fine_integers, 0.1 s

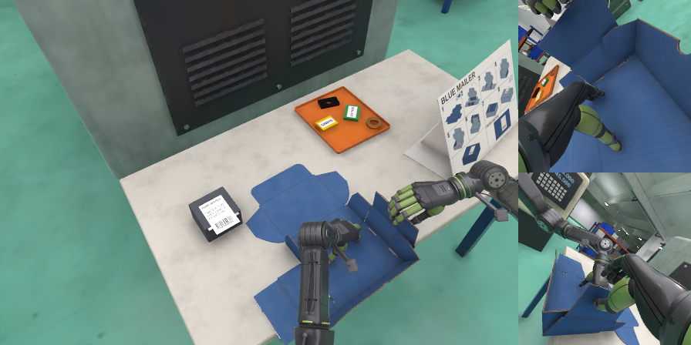R 488 -119 160, 19 56 -81, 25 77 59, 46, tips 14 16 125, 21 77 125, 4 77 125, -12 77 122, -27 79 109. L 560 -4 14, 2 -3 -100, -12 99 -3, 96, tips 14 12 123, 21 -102 125, 4 -108 124, -13 -107 122, -28 -105 102. Base. Camera 223 414 989, 57 -29 -77, -52 -85 -6
48751,-11854,15994,4551,28542,9319,4577,1425,1636,12464,2104,7711,12546,398,7716,12518,-1243,7722,12188,-2737,7899,10939,55986,-385,1389,-1865,31130,-417,9600,1383,1165,12266,2072,-10204,12536,358,-10753,12403,-1252,-10687,12162,-2780,-10467,10201,0,0,0

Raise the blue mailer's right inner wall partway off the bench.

48767,-7725,15935,4268,29069,8504,4415,1425,1819,12363,2101,7715,12544,401,7719,12514,-1240,7785,12181,-2732,7915,10938,55865,-15,143,-1937,31255,-123,9600,1461,1051,12314,2099,-10427,12479,359,-10556,12517,-1249,-10734,12173,-2773,-10483,10211,9,2,1
